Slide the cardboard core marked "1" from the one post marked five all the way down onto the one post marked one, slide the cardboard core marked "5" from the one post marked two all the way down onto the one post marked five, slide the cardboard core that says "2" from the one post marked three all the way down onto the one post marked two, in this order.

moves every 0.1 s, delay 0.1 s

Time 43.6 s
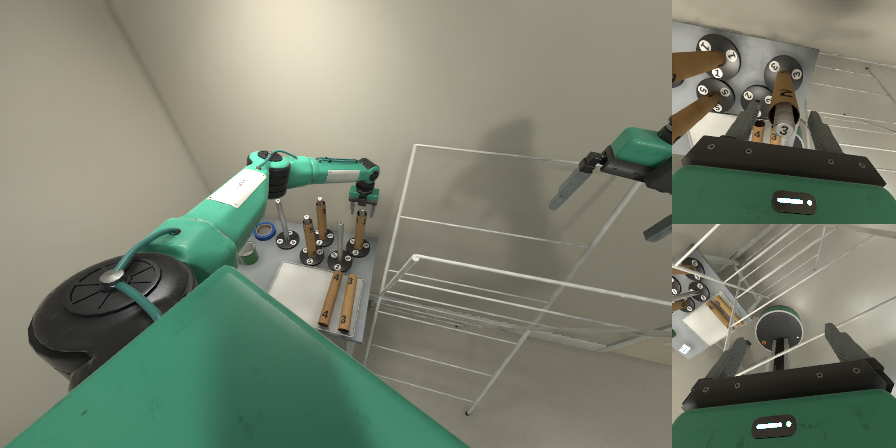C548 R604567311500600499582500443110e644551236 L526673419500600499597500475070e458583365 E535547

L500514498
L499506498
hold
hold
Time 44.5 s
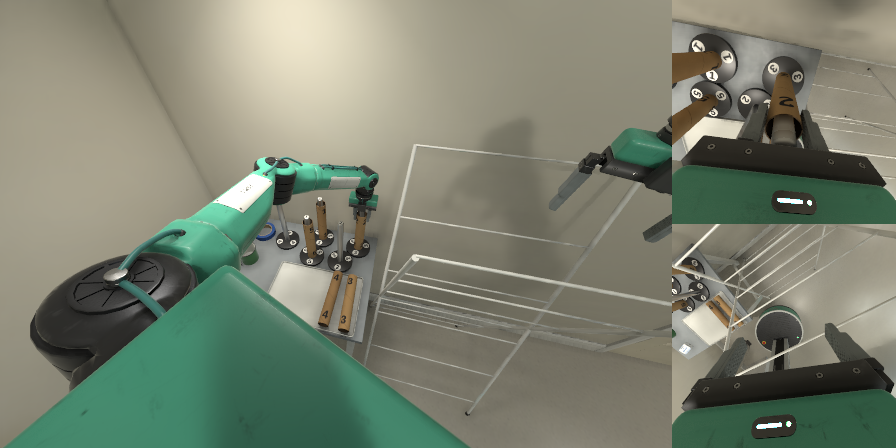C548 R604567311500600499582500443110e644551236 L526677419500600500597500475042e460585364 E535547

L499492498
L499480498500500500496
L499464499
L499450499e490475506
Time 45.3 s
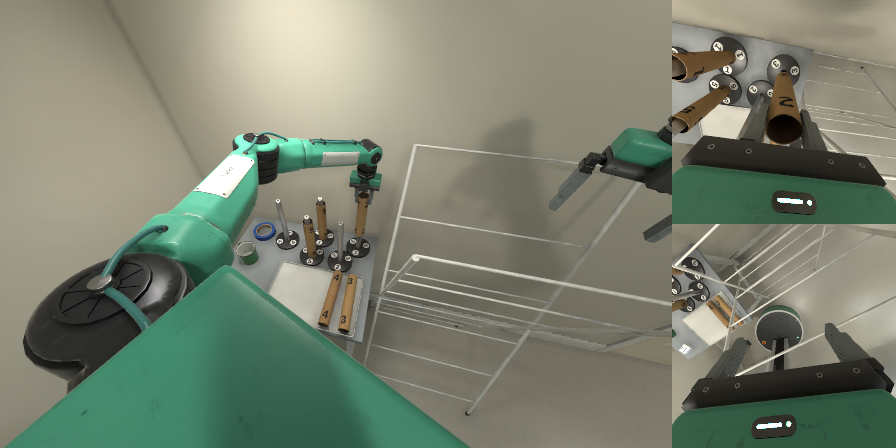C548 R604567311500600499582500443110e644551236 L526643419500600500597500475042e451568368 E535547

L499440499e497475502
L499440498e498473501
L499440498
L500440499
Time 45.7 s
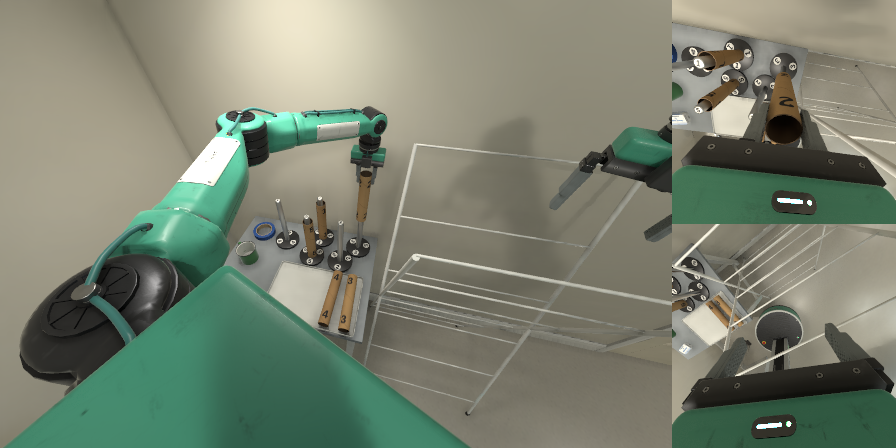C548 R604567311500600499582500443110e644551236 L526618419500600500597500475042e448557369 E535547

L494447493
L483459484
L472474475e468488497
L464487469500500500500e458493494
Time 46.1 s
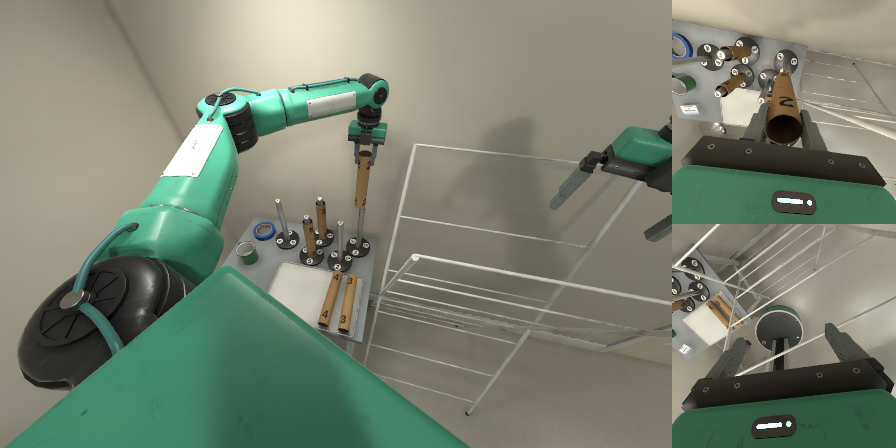C548 R604567311500600499582500443110e643551236 L520604414500600500597500475042e438550368 E535547

L461497467e456498492
L462502467
L470506473
L481510481
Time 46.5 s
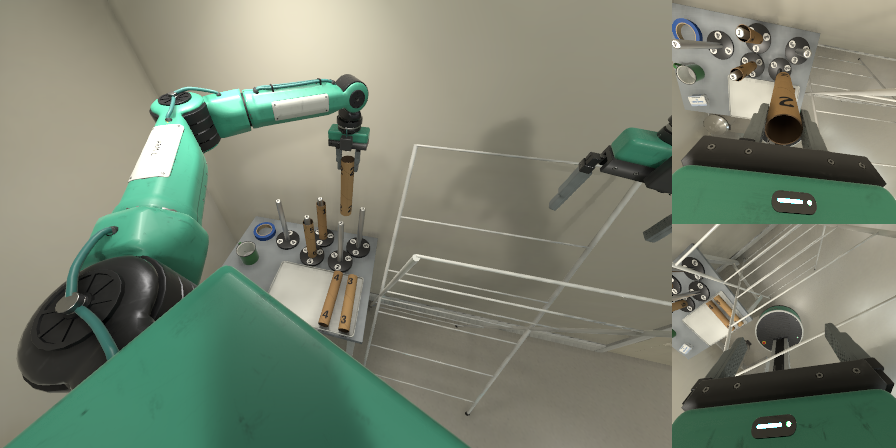C548 R605567311500600499582500443110e644551237 L505604401500600500597500475042e421550364 E535547

L491510490
hold
L500500498
hold
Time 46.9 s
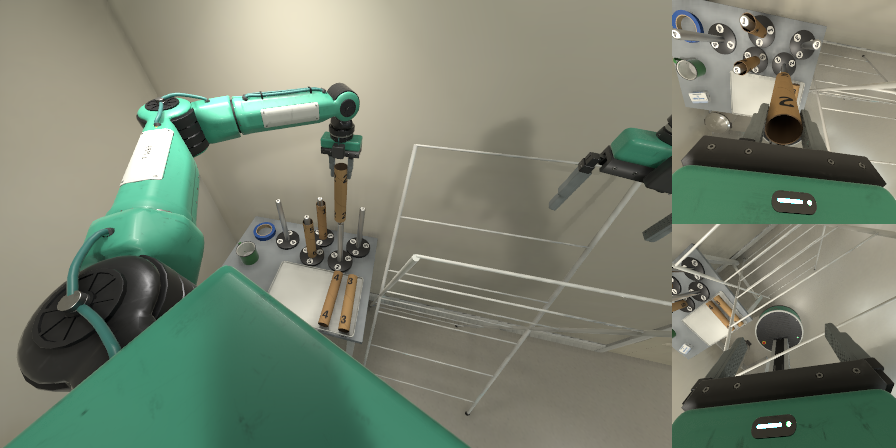C548 R604567311500600499582500443110e644551236 L503607400500600500597500475042e418551363 E535547

hold
hold
L501508498
L503517498
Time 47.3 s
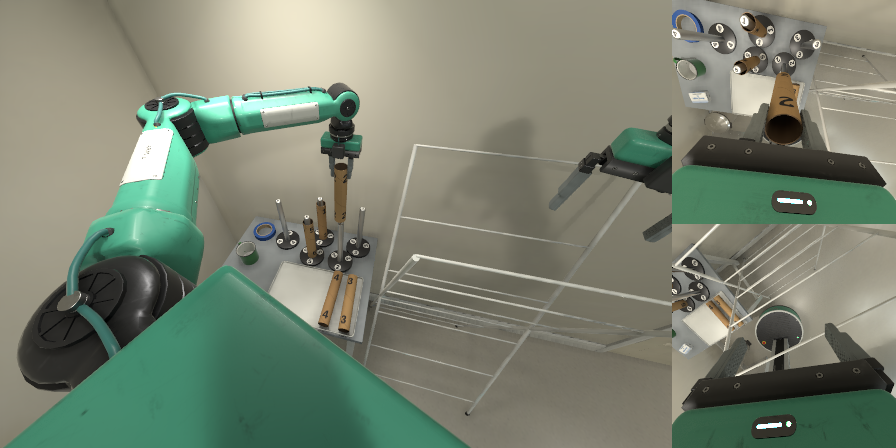C548 R604567311500600499582500443110e644551237 L503608400500600500597500475042e418552363 E535547

L502522498
L501523498
L500528498
L500535498e505512502
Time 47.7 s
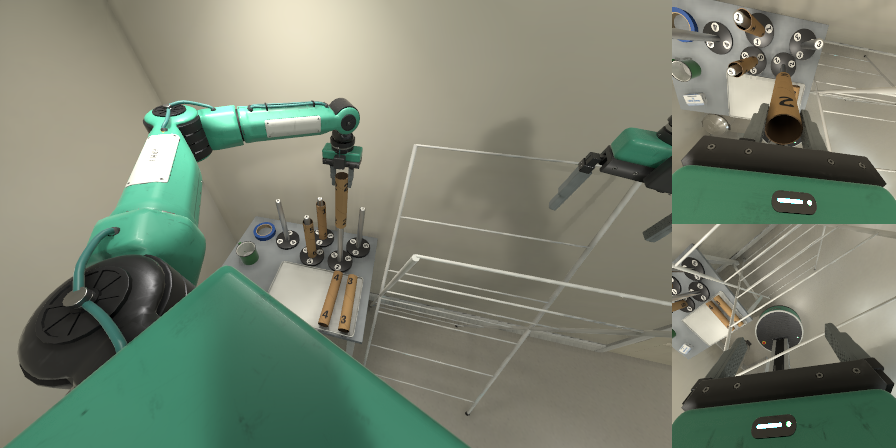C548 R604567311500600499582500443110e644551237 L504618399500600500597500475042e418556364 E535547

L500544499e506513502
L500550499
L500554498
L500553498
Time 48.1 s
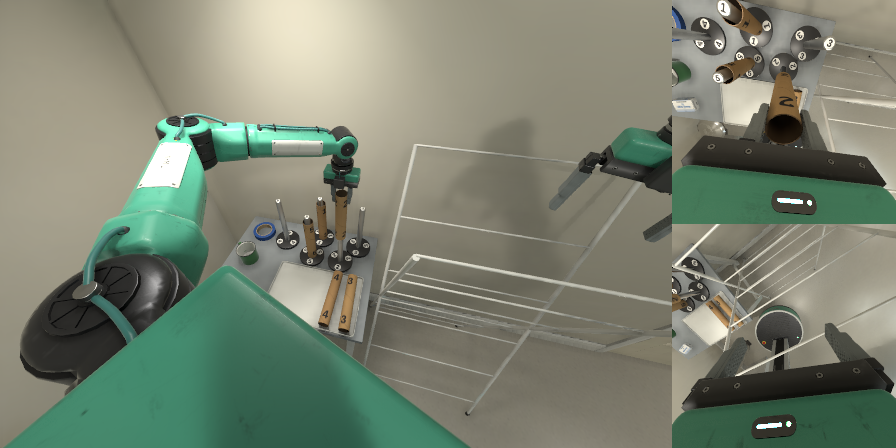C548 R604567311500600499582500443110e644551237 L504642399499600500597500475042e420562364 E535547

L500553499e512520502
L500552499e514520502
L501552499e515522501
L500550498e514524500
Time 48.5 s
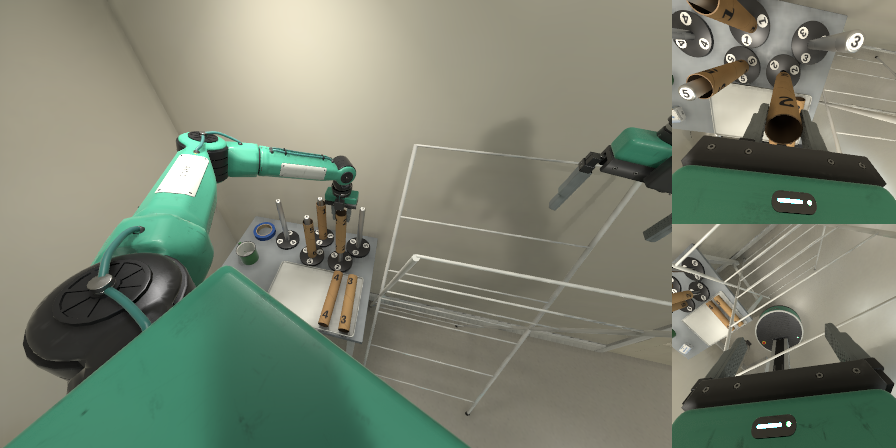C548 R604567311500600499582500443110e644551237 L504662400499600500597501475042e425571365 E535547

L500541498e514521500
L500530499e512516500
L500518499e509510500
L499511498e506507500
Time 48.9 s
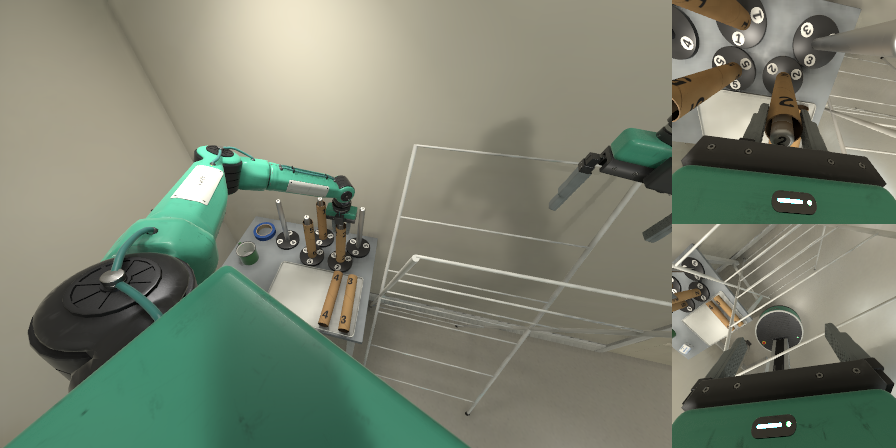C548 R604567311500600499582500443110e644551236 L504676399499600500597501475042e429578364 E535547

L500505498e505504500
hold
hold
hold
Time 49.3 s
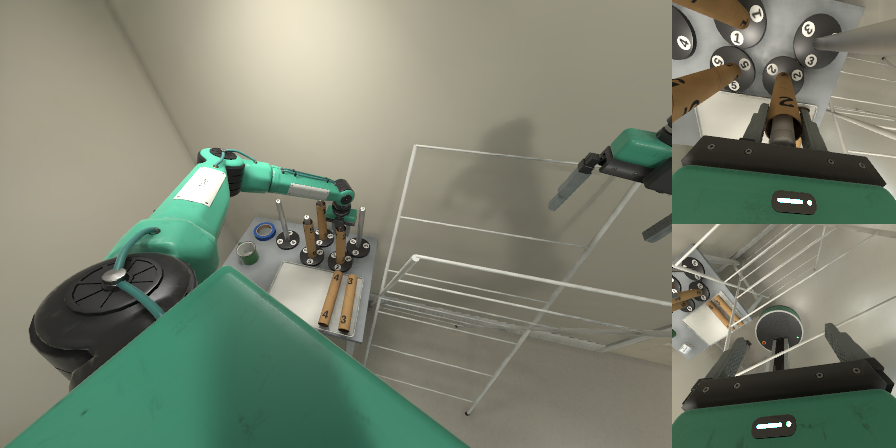C548 R604568311500600499582500443110e644551237 L504677400499600500597501475042e429579365 E535547

L500500499500500499528
hold
hold
L500498499500500500500
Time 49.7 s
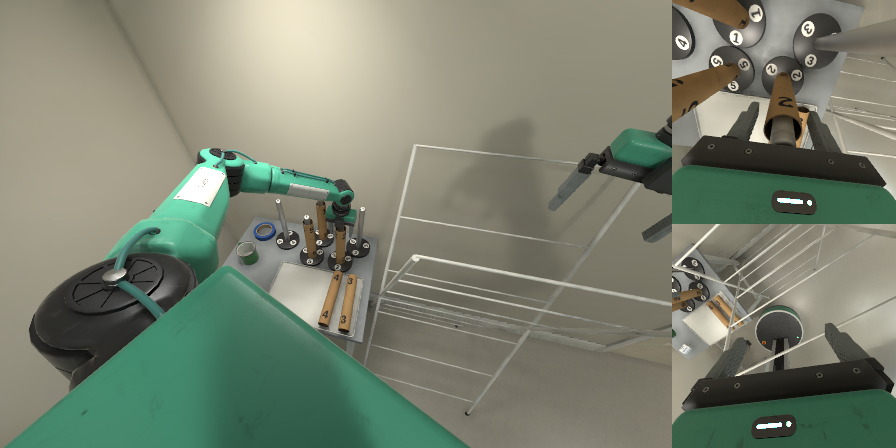C548 R604568311500600499582500443110e644551236 L504678399500600500597500475070e429579364 E535547

L500496499
L500486499
L500473499
L499459499
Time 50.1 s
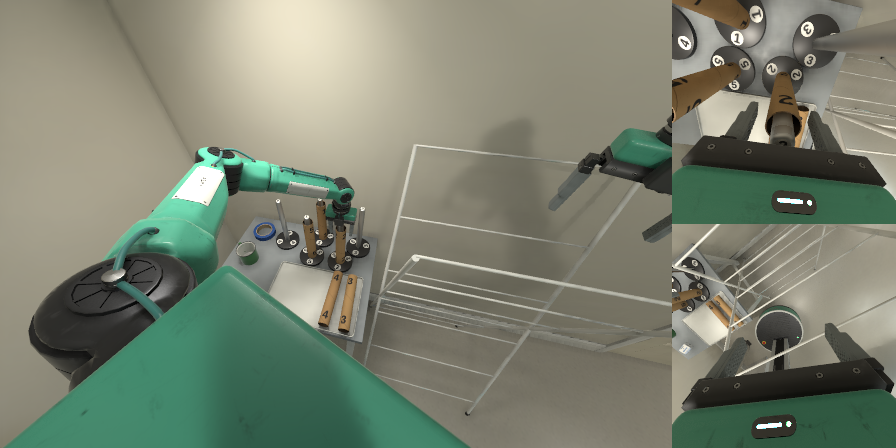C548 R604568311500600499582500443110e644551236 L504670399500600500597500475070e427577364 E535547

L498450497e489477501
L497447494
L494449489
L488454480
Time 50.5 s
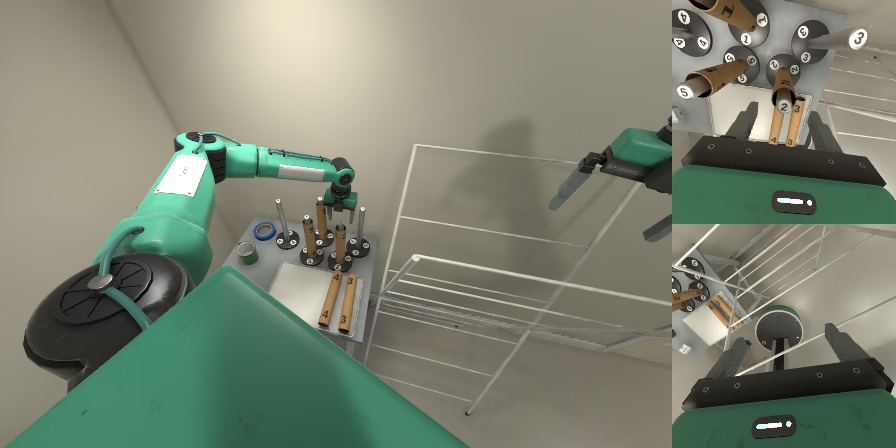C548 R604567311500600499582500443110e644551237 L502652398500600500597500475070e420567364 E535547

L482461472
L477470465
L476477464e471488488
L481484470e478491490
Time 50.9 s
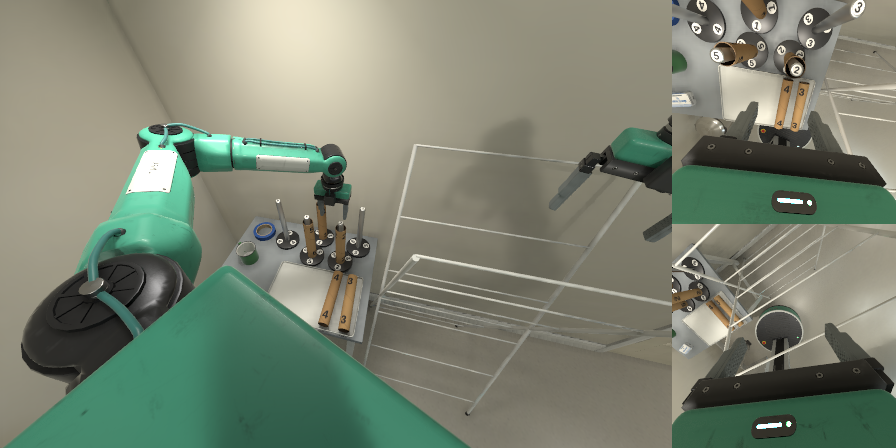C548 R604567311500600499582500443110e644551237 L494638385500600500597500475070e407561359 E535547

L488489479
L494495488
hold
hold
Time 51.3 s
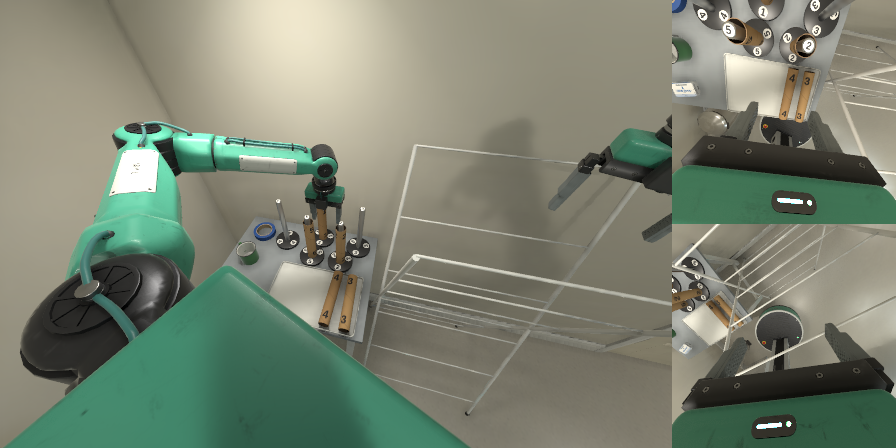C548 R605568311500600499582500443110e644551237 L491636380500600500597500475070e403561357 E535547

hold
hold
hold
hold
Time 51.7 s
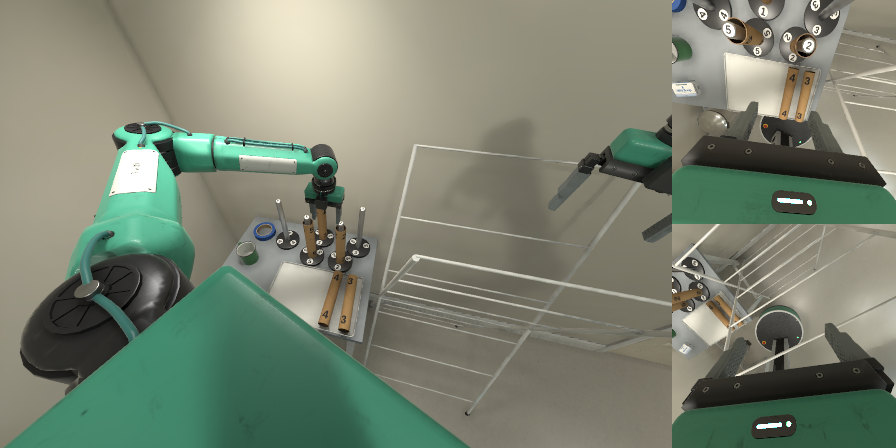C548 R604567311500600499582500443110e644551237 L491636380500600500597500475070e403561357 E535547

hold
hold
hold
hold
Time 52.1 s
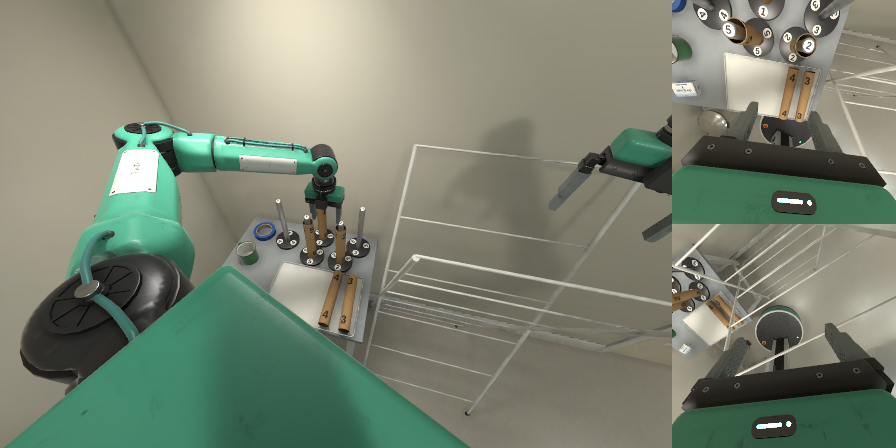C548 R605567311500600499582500443110e644551237 L491636380500600500597500475070e403561357 E535547

hold
hold
hold
hold
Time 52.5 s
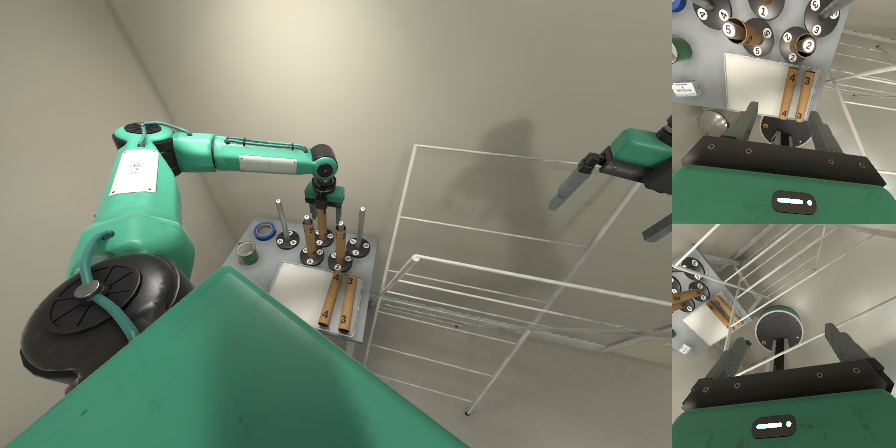C548 R605567311500600499582500443110e644551237 L491636380500600500597500475070e403561357 E535547

done
